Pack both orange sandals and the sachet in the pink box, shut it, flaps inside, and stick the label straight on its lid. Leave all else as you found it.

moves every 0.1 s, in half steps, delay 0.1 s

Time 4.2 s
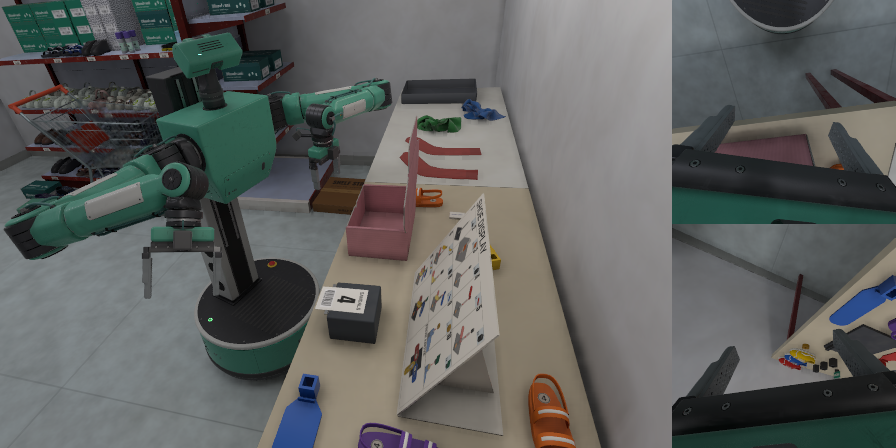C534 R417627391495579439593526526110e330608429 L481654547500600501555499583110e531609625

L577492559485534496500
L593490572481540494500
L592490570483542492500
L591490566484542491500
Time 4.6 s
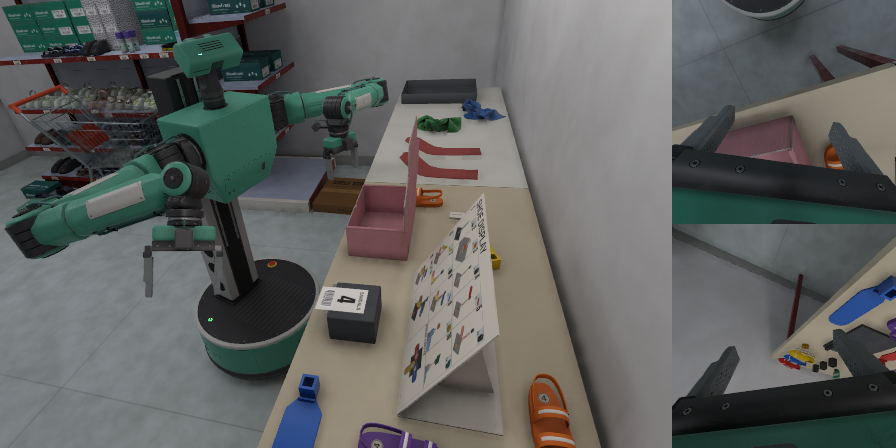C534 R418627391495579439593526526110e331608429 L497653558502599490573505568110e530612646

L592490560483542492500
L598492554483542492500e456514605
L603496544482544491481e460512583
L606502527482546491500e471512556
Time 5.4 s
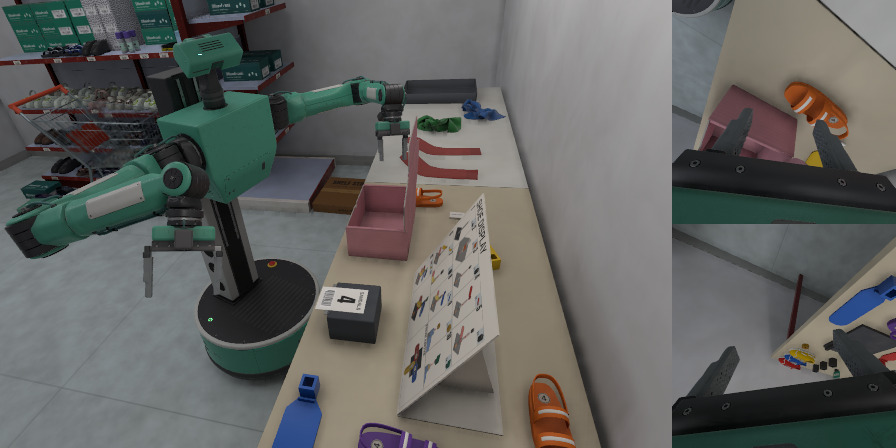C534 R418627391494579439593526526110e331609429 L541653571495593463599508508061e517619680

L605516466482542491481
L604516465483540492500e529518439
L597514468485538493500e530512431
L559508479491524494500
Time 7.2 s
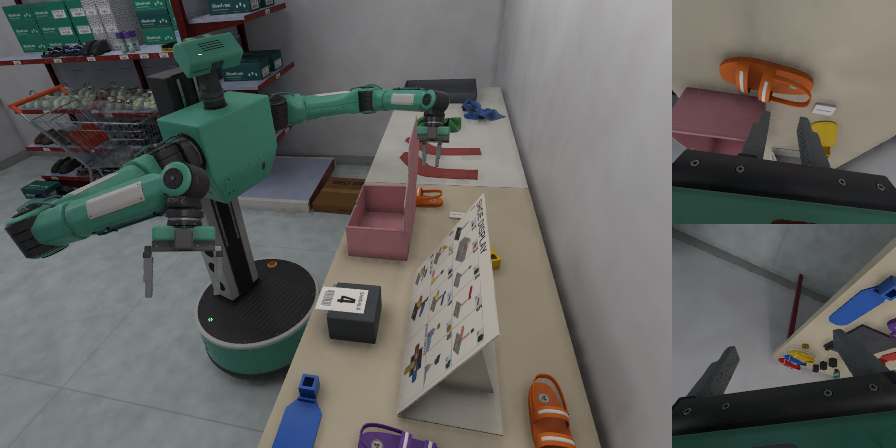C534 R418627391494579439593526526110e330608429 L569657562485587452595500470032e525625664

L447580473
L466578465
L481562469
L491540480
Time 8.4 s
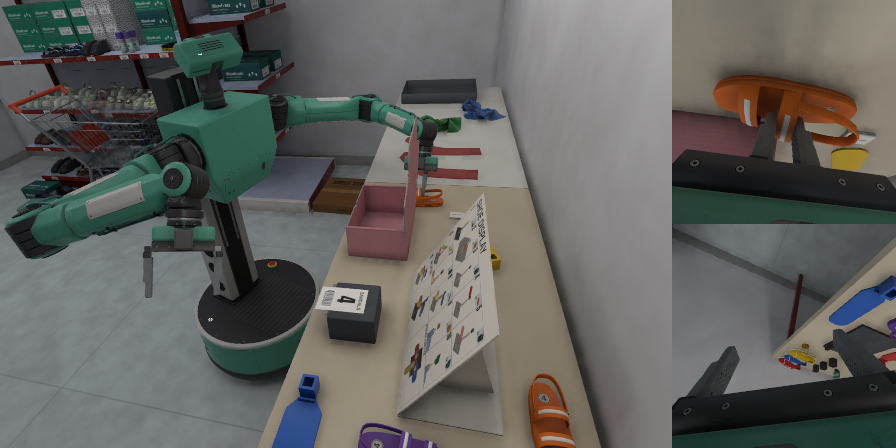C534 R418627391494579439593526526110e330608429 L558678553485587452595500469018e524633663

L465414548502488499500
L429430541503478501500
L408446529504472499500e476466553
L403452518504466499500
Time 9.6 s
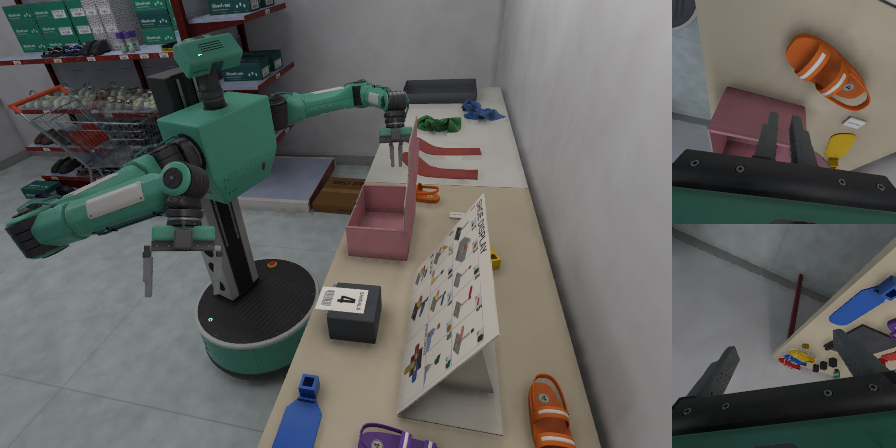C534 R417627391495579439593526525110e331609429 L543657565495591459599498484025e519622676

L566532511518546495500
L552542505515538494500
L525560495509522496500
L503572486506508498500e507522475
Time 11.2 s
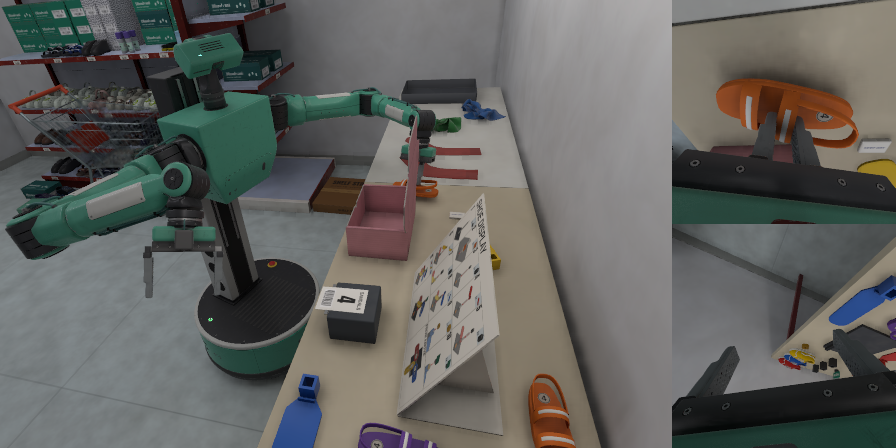C534 R418627391494579439593526526110e331609429 L556671566487597478586500449018e525626664

L415436510500462500500
L409444502499456503500e487476531
L416446494499448503500
L430448490499448503500
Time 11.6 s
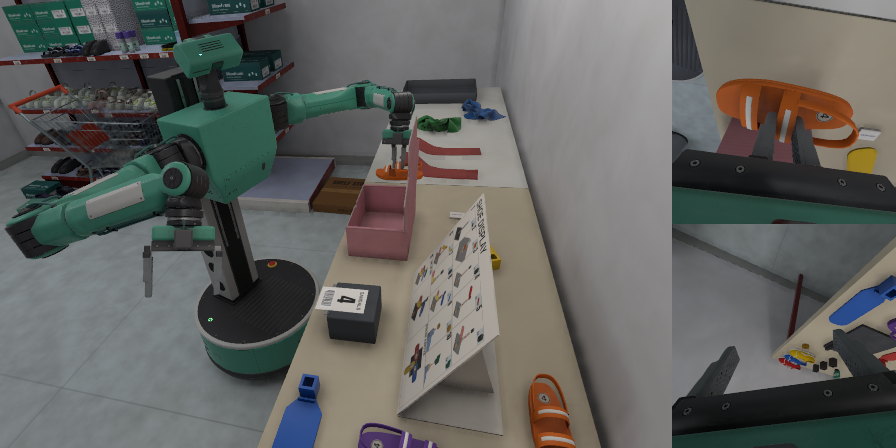C534 R417627391494579439593526525110e330608429 L540657568494597475596499473018e522621672

L460468491498466501500
L485488496
hold
hold
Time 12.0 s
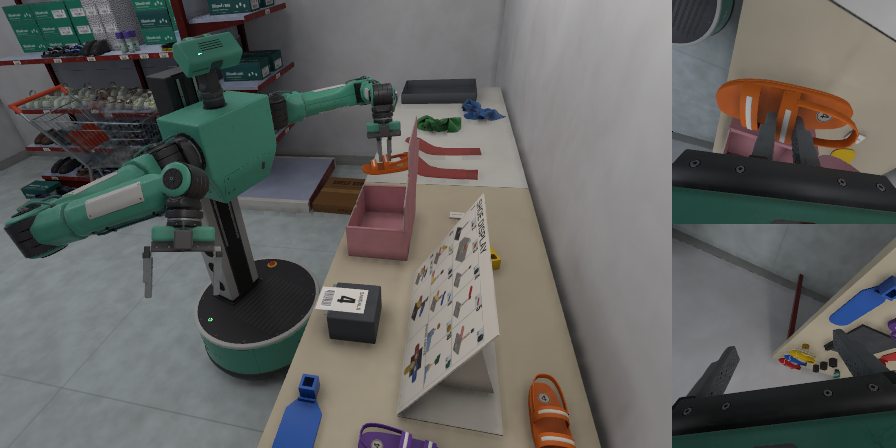C534 R417627391494579439593526525110e330608429 L531650567500596474600500498018e521618672

hold
hold
R549512536519494475496 L487484463500474500500
R599524573538490450493 L476472422500450500500
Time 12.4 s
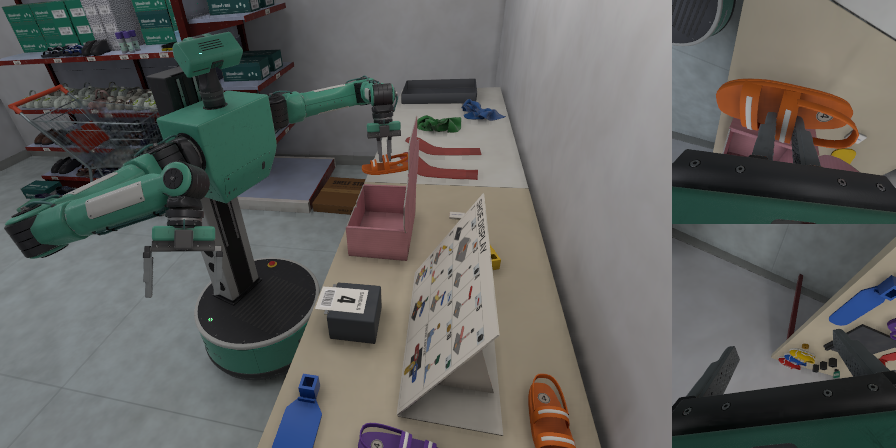C534 R419627392496580440593524526110e330608429 L531650566500596474600500500018e521618672

R610520587546492444500 L471468401500442500500e538470394
R600508589549496447497 L472470403500440500500
R593490596550500449500 L476474405500440500500
R588476600554504451496e512496497 L485480404498440501500
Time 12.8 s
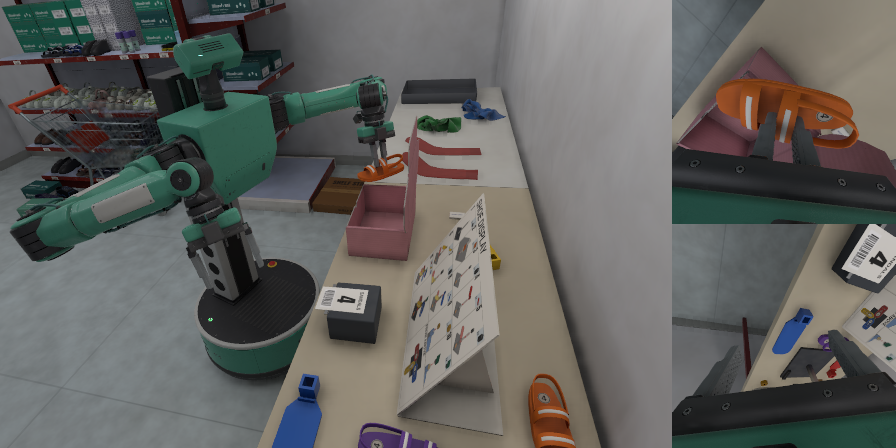C534 R441631410533590470592476530100e334609428 L525644545511597477590500543018e528612652

R581466600559506455500e512496497 L495488404498440501500
R576454600563508457497e514502495 L499492403498440501500
R570444598564510459500e512502497 L504498403500440500500
R563434592564510463500 L509502404499440498500
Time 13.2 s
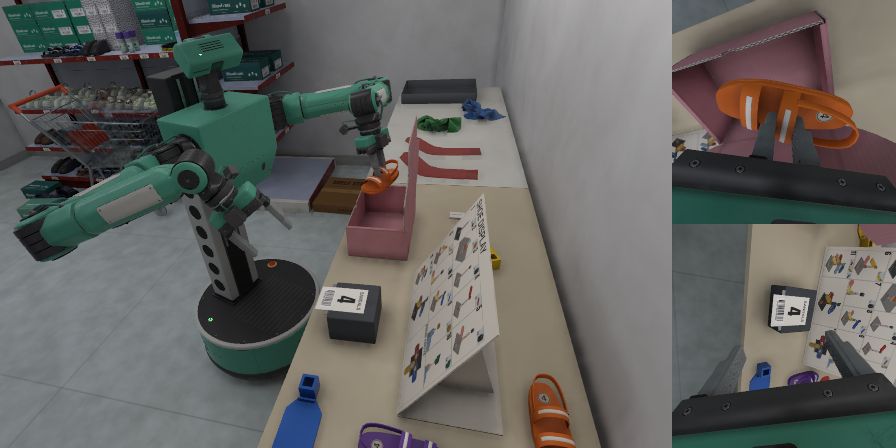C534 R458623431560580505580440507093e336609428 L524642524519597484563500578018e531607626

R553428580563510469500 L514514410499442498500
R546426570561512473494 L514530422497448499500
R543418563567512474500 L518568449498468501500
R541408559571512476500 L522602473e497552475
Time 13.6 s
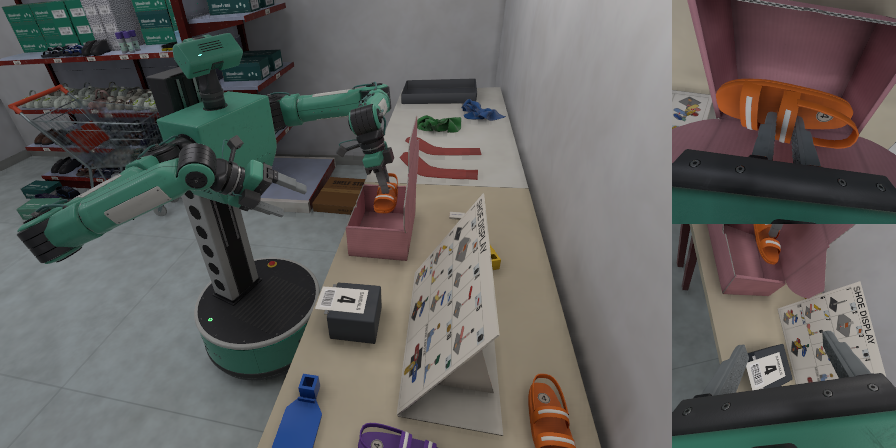C534 R469609447577556531564429469087e338610427 L526647505525597493528500596018e527606603

R536408548570514479500 L526624492499498498500e502562492
R528414537565514482495 L523620499499500498500e499558496
R521418524565512485500 L514590500
R520418515566510486497e511498498 L507552500
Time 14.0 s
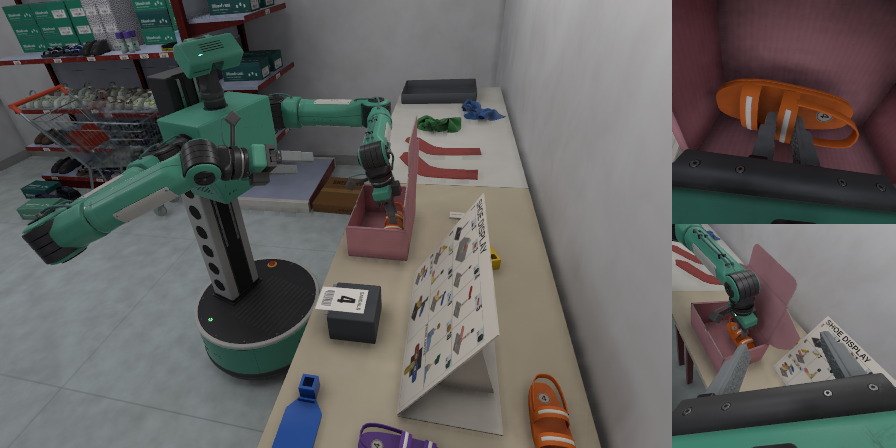C534 R476590456587525544550447431082e341610426 L531672502525597494525500597018e527618599

R521414505571512490500e515496497 L504524502
R518414498571512490500e515498497 L503514505500500500514
R511446498547508494500e511500498 L502506503
R503480501518504498500
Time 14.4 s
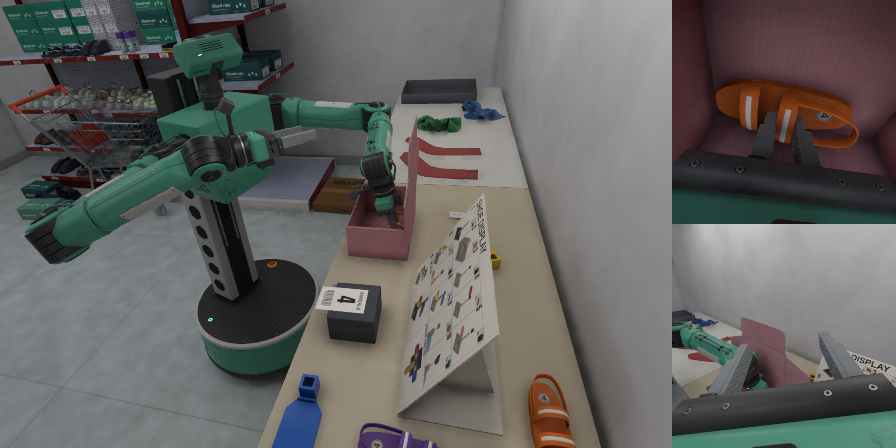C534 R480573456591496542541485410079e343610426 L532678502525597493526500597030e527622599

hold
R499494503503500498497 L498488504
R505472494525504497500 L492446506
R510450483551508497497 L486398507
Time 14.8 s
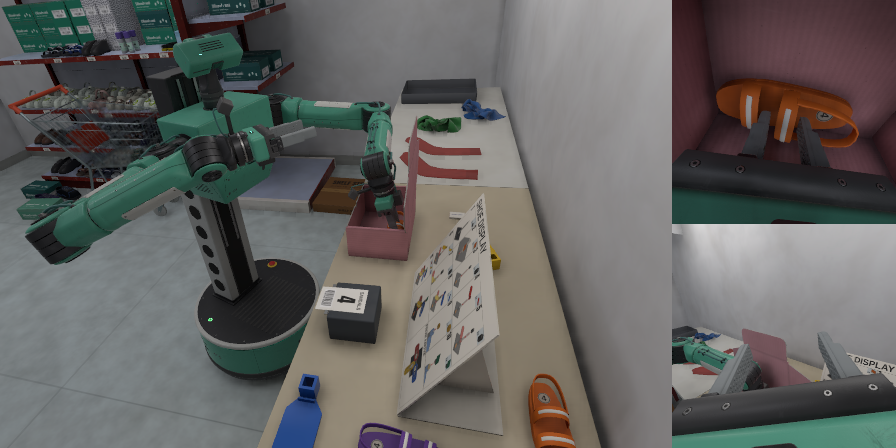C534 R481572455591492540540491409076e343610426 L532676502525597493526500597032e527621599

R510442476565510496500 L481374511
R511448470567510498497 L480378521500504500500e500438510
R512456465568510500500 L484406555496522498500
R512462460568510500497 L490436592495540496500
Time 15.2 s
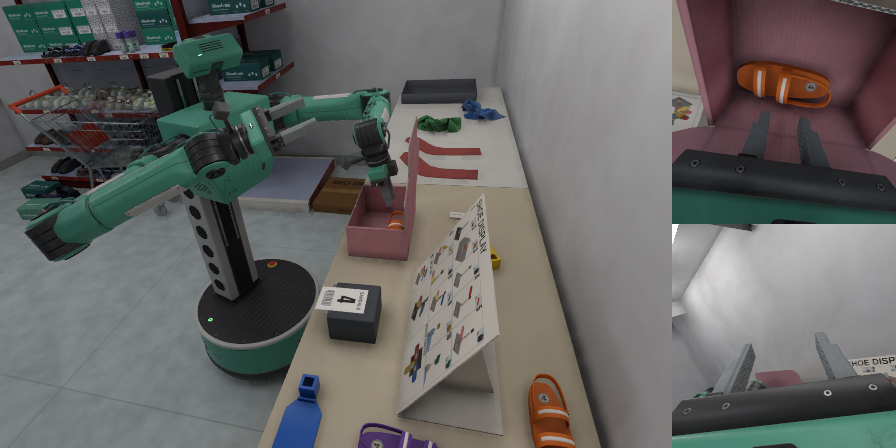C534 R483561448593475526533534412071e345608426 L528651505525596492529500596032e527610601

R512468458570512500500 L494458615494550495500
R512476450576514501500 L496468622494554495500
R507488447572514502500 L502478623494554495500e499510651
R507500449567512502494 L513484622494554495500e487516654
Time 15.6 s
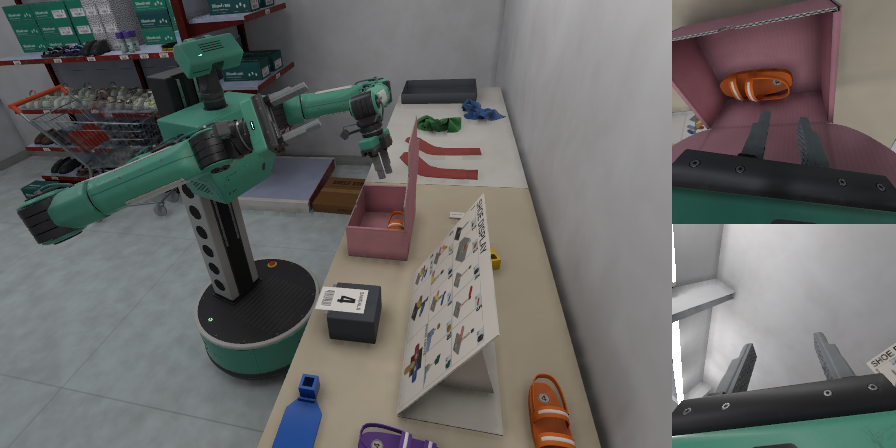C534 R486555438595468502527576440068e344599427 L527643529524595478561503579032e531608628

R508512448569512506500 L531492619494556495500e474522653
R508520448572514506500 L548500615494556495500
R504528453569516506500 L559506610494554495500
R503536462565516506494 L563510602493554493500
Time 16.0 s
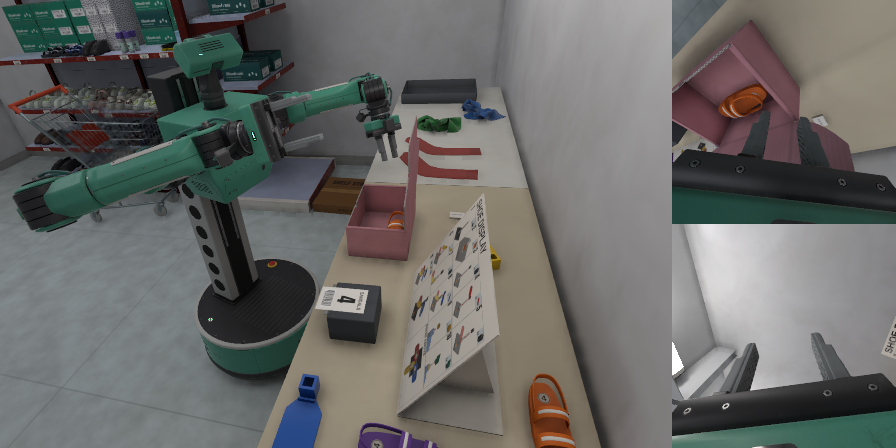C534 R487559426595477478520597484062e344592429 L535641554516592465588503548032e526612660

R500546464567516510500 L576512586493556493500
R496556466571518512497 L591514561491558494511
R492566474573520511500 L603518519487546495500
R490574482572520513497 L610520480483532497511e522516461
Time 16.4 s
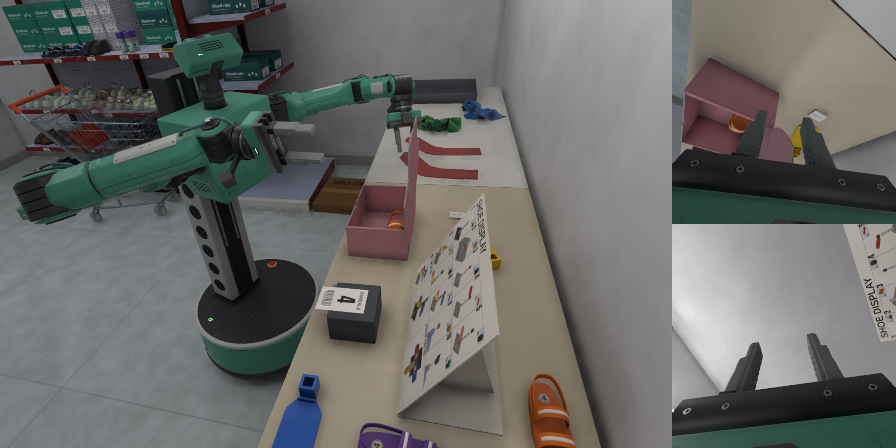C534 R487570418591500459514594532053e346588429 L553644569503589454600502509043e518618678

R484578491570522517500 L609520450483524500500e536512429
R480572499563522517500 L603516434484520499508
R485546503540514512500 L600516427484518499500
R492516503 L598516428484518499507
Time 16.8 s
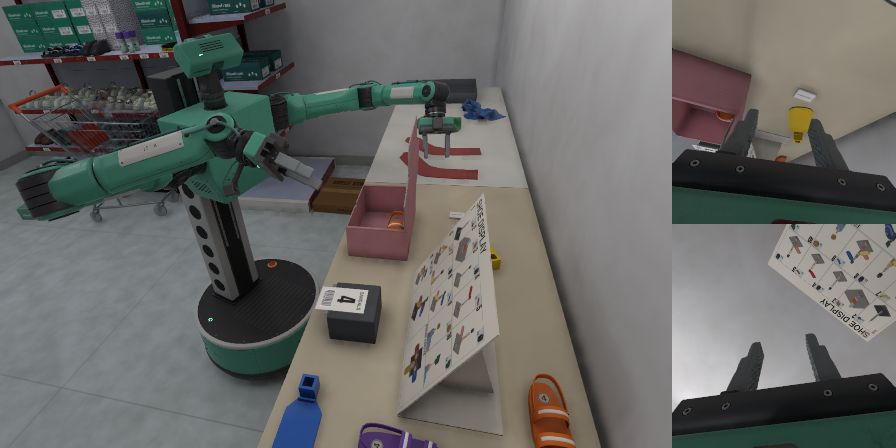C534 R484586417583531453513570570050e348586430 L576649559493583444600502491059e524621666

R497500502 L592516432484516499500
L586514434484516499500
L559510452490510500500
L523504477496504498500
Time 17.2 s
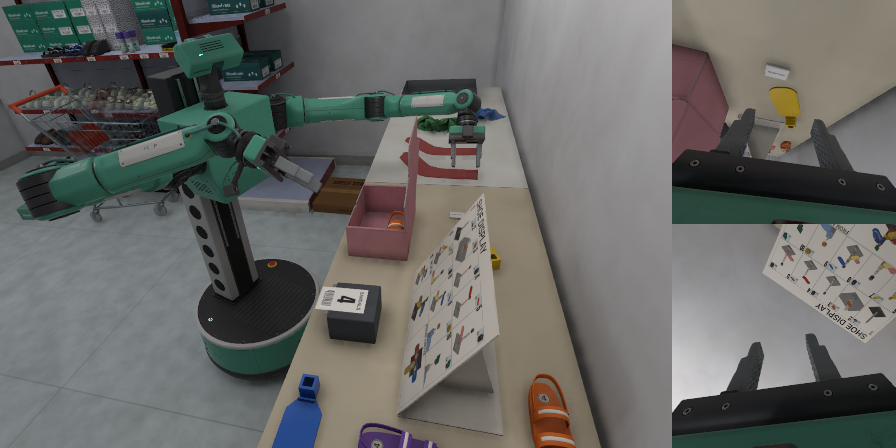C534 R484587417582533453513568572050e348586430 L596652545485575436598501478066e531625640

hold
hold
L497498499
hold
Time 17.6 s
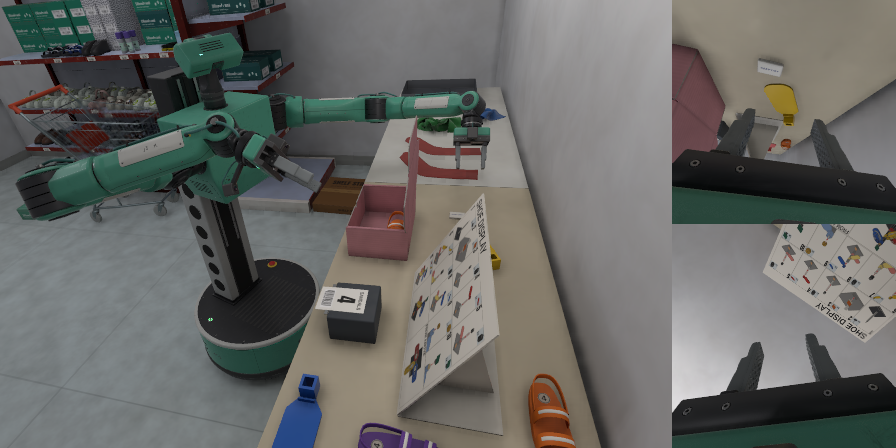C534 R484586417582533453513569571050e348586430 L597652543485575436597500478066e531625634

R500500500
R499498498 L497498499
L497498499
R497498499
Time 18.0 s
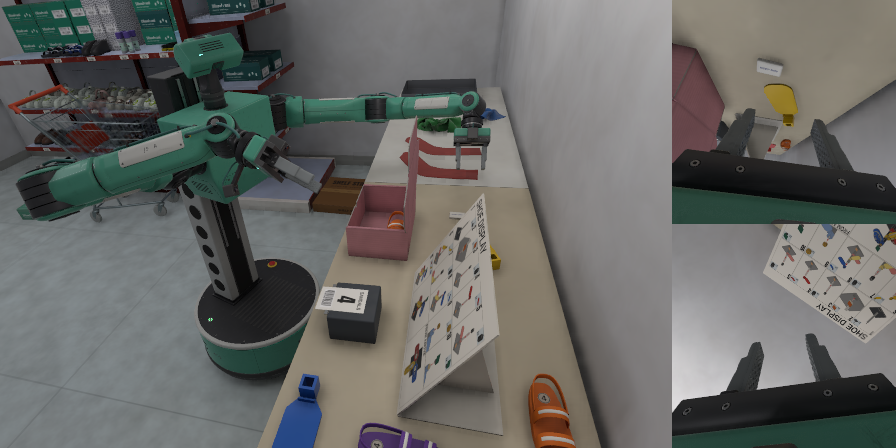C534 R484587416582533453513569572050e348586430 L598653543485575436597500478066e531625634

hold
hold
L478536479517504496500e504498473
L459574455532508493500e501500456
L452592444538510491500e501504438
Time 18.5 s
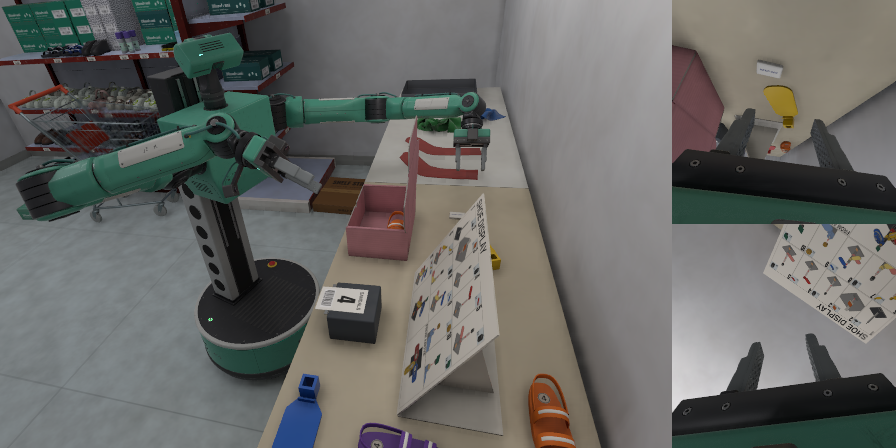C534 R484587417582533453513569571050e348587430 L596656541486578439597500477066e531625633

L455590448536508490500
L465586456526506492500
R498498504 L476578465512502497500
L486562476
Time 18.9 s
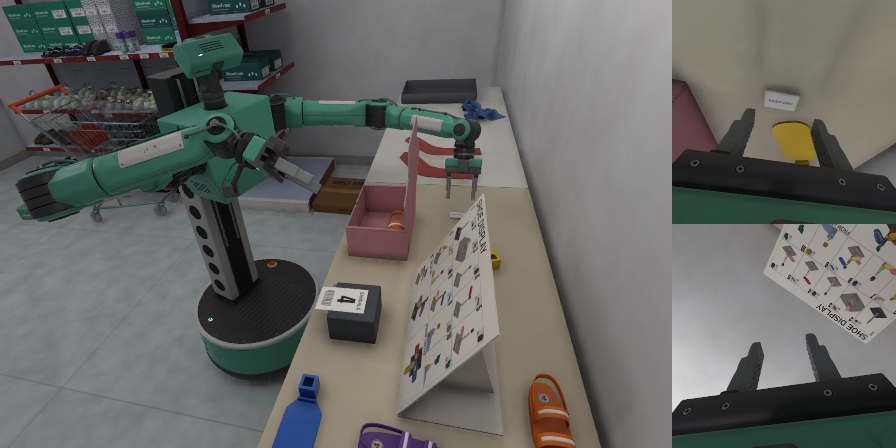C534 R484587416582533453513569572050e348587430 L587675530488591461596500471066e531627621

L491542484
L496522491
L497512495500500500480
hold
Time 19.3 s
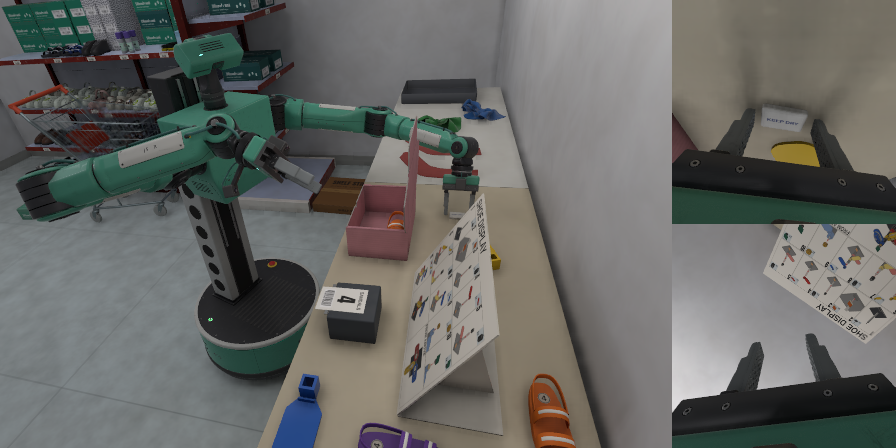C534 R484587416582533453513569572050e348587430 L585686526488592462596500471066e530632617

L498502501
hold
L498496504
L500470514
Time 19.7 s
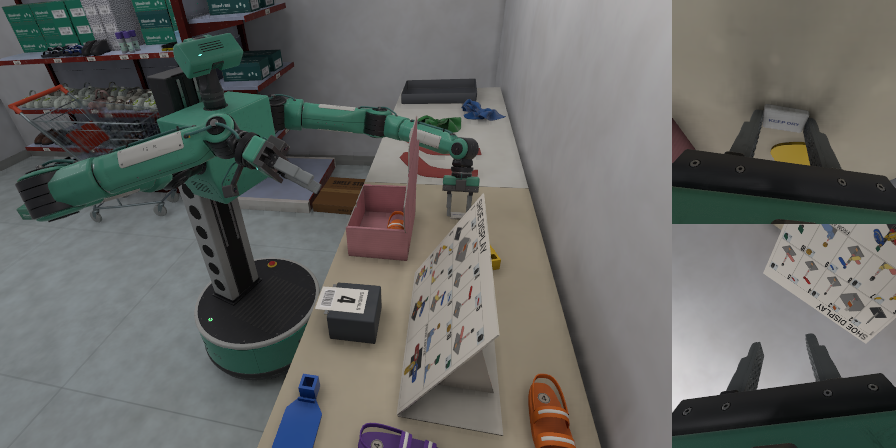C534 R484587416582533453513569572050e348587430 L585686525488592463596500471048e530632617

L505438528e505470521
L506422544e507460534
L502424557502496499500
L497434573504492499500
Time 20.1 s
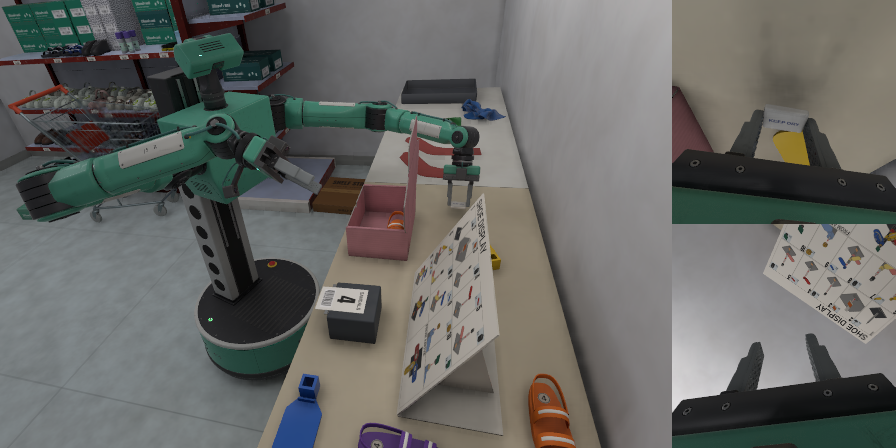C534 R484587416582533453513569572050e348587430 L586676530489592462596500471047e531627622

L493440585504490499500
L490446592504490499500
L490448587504490499500
L492468556504492499500
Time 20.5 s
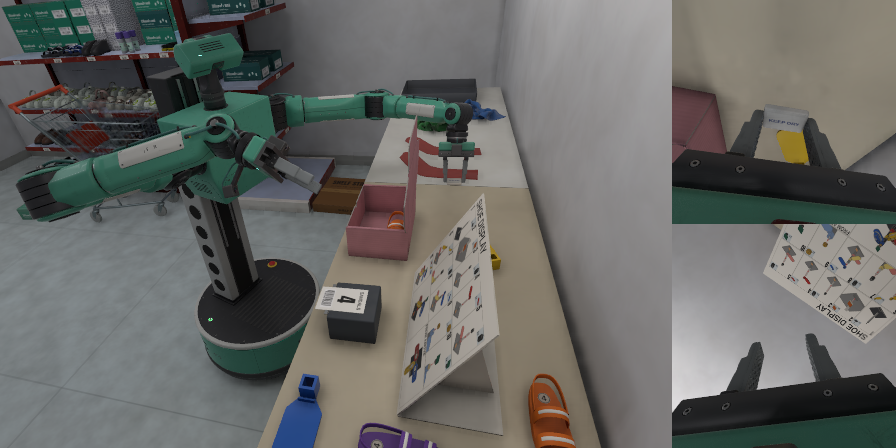C534 R484587416582533453513569572050e348587430 L585663547492593465597500478047e531622639

L496488519
hold
hold
hold
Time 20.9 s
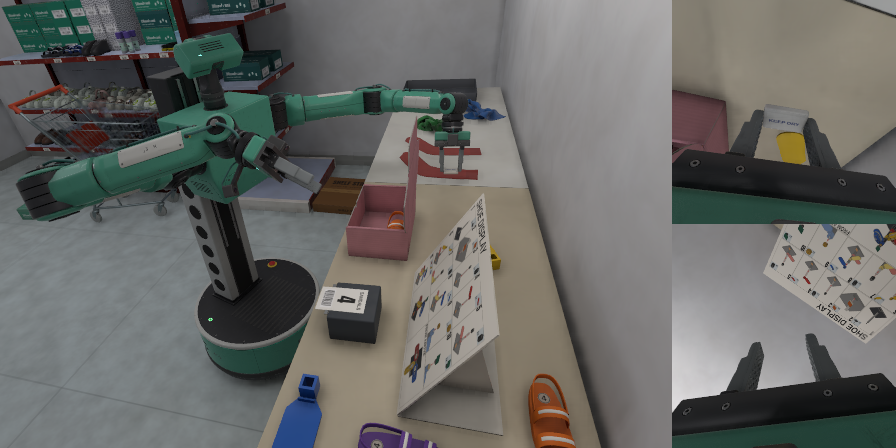C534 R484587416582533453513569572050e348587430 L585659554494594466598500481047e530620646

hold
L498496504
L498496504
L498496504
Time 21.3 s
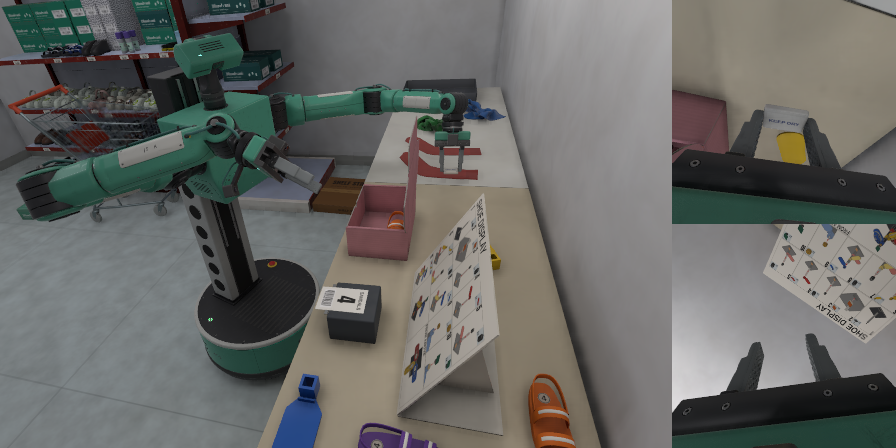C534 R484587416582533453513569572050e348587430 L585659555494594466598500481047e530620646

hold
hold
R482506495507498507503 L461490532504500499500e493490539
R466514489515496514505 L423480560509500499500e482486580
